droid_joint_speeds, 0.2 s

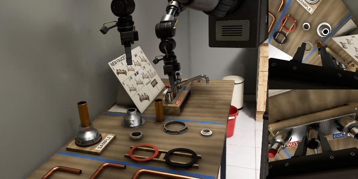R joints 90 -5 -123 100 -58 0 0, 393 -12 103, -9 -2 -100, 24 -97 0, 34. L joints 123 51 -120 133 -74 13 29, 400 330 319, 0 0 -100, 64 -76 0, 42. Torso joints 883. Base. Camera -238 1139 553, 58 -75 -33, -81 -58 -10

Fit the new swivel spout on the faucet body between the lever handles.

[-0.08, -0.02, -0.05, -0.08, 0.03, -0.04, -0.06, 1.00, 0.00, 0.00, 0.00, 0.00, 0.00, 0.00, 0.00, 0.62, 0.000, 0.000, 0.000, 0.00]
